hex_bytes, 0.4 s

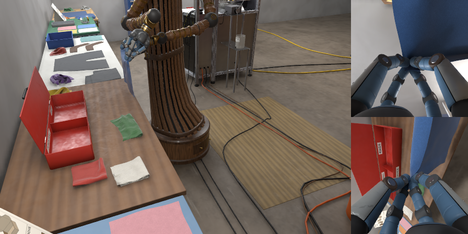R -295 473 1517, -57 76 -30, 81 45 -37, 0, tips 0 -11 182, 14 2 181, 2 8 183, -11 -3 184. L -366 478 1724, -90 12 -42, 37 70 -60, 8, tips 0 14 177, 12 1 176, -1 -13 176, -13 -1 176. Base. Camera 1599, -2 51 86, 100 3 0

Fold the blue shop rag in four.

800800800800800800FFF800800800800800800800800800800800800800800800800800800FFF800800800800800800800800800800800800800800800
